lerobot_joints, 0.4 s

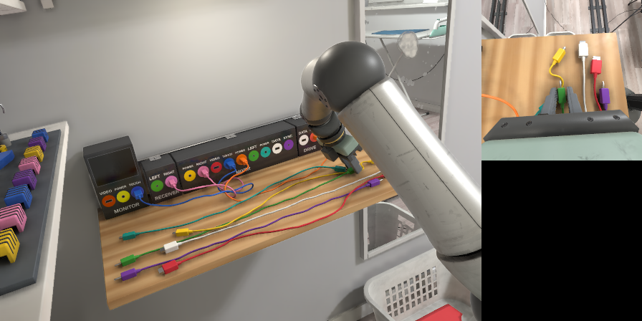R joints -12 35 -49 98 -4 50 79, 489 -313 19, -14 -48 -87, -96 28 0, 20. Torso joints 460. Base. Camera -17 473 482, 72 -57 -40, -66 -73 -15
{"j1.pos": -12.0, "j2.pos": 34.9, "j3.pos": -49.1, "j4.pos": 97.7, "j5.pos": -4.3, "j6.pos": 50.2, "j7.pos": 79.1, "grip.pos": 18, "t1.pos": 459.8, "forward.pos": 0.0, "left.pos": 0.0, "turn_left.pos": 0.0}

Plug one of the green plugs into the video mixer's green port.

{"j1.pos": -12.0, "j2.pos": 35.0, "j3.pos": -49.0, "j4.pos": 97.6, "j5.pos": -4.3, "j6.pos": 50.3, "j7.pos": 79.1, "grip.pos": 0, "t1.pos": 459.8, "forward.pos": 0.0, "left.pos": 0.0, "turn_left.pos": 0.0}
